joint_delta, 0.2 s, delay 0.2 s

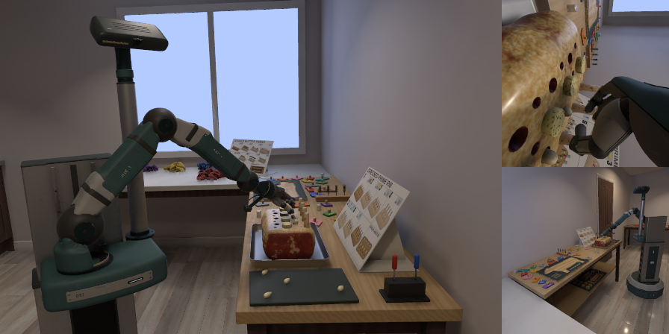R joints -93 37 95 -14 -59, 42 716 150, 48 58 -65, -72 69 8, 13, tips 17 27 108, 17 67 108, 6 43 74. Torso joints 605. Base. Camera 1061 -60 559, -85 49 -19, 51 86 -3

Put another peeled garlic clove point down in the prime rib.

R535421600499702501t500499499i500501500m500500499 B500500500
